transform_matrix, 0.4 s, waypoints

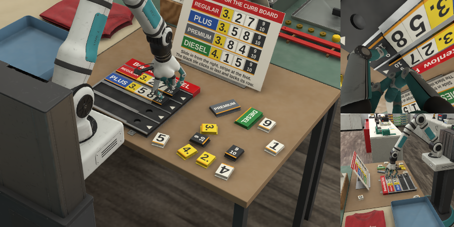R 571 0 55, 20 -1 -98, 98 -7 20, 64, tips 0 -51 146, -20 7 93, 21 28 147, -20 28 147, 13 4 121. Base. Camera -823 -895 1280, 65 42 -63, 54 -84 0
matrix: 0.074 0.977 0.202 0.571 0.997 -0.072 -0.014 0.000 0.001 0.203 -0.979 0.055; gripper: 0.064; thumb: 0.000 -0.051 0.146; index: -0.020 0.007 0.093; middle: 0.021 0.028 0.147; ring: -0.020 0.028 0.147; little: 0.013 0.004 0.121
base: 0.000 0.000 0.000

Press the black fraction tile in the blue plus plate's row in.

matrix: 0.071 0.980 0.188 0.570 0.997 -0.070 -0.014 0.000 -0.001 0.189 -0.982 0.041; gripper: 0.063; thumb: 0.000 -0.050 0.148; index: -0.020 0.006 0.093; middle: 0.020 0.028 0.147; little: 0.014 0.005 0.119
